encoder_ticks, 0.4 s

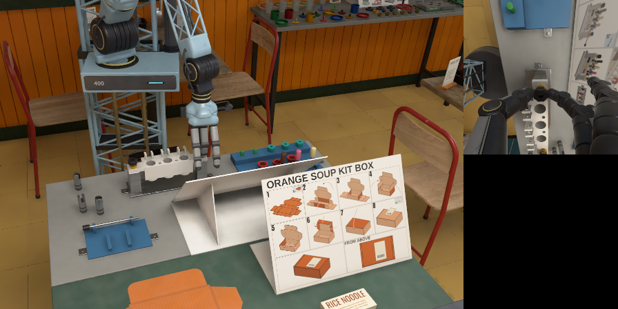R joints -35 27 2 126 -3 27 29, 478 302 929, 1 -1 -100, 99 16 1, 22, tips 0 -24 175, 30 96 175, 0 21 178, -30 105 172. Torso joints 527. Base. Camera 1815 248 1786, -83 10 -55, 9 99 3
1654,2350,2067,3480,2015,2359,2383,22,0,-24,175,30,96,175,0,21,178,-30,105,172,527,0,0,2048

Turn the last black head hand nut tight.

1534,2353,1926,3484,2146,2360,2793,7,0,-10,170,30,96,176,0,-3,168,-30,108,170,527,0,0,2048
